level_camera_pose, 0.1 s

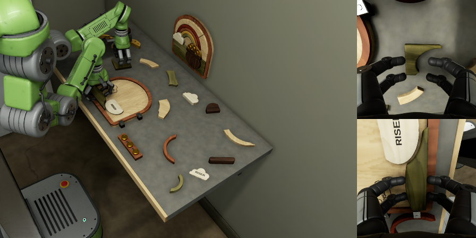R -252 970 1035, 0 100 0, -81 0 -58, 36, tips 18 -26 130, 18 26 130, -18 26 130, -18 -27 131. L -179 950 1282, 0 100 0, -38 0 92, 40, tips 18 28 131, 18 -28 131, -18 -28 131, -18 28 131. Base. Camera 984, 8 72 69, 99 -10 0
R437742509500600500419500442036t500500500i500500500m500500500r500500500 L455738570500600500462500592040t500500500i500500500m500500500r500500500 B500500500

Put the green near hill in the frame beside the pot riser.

R437742509500600500419500442039t500498500i500502500m500502500 L459740569500600500462500592040t500501500
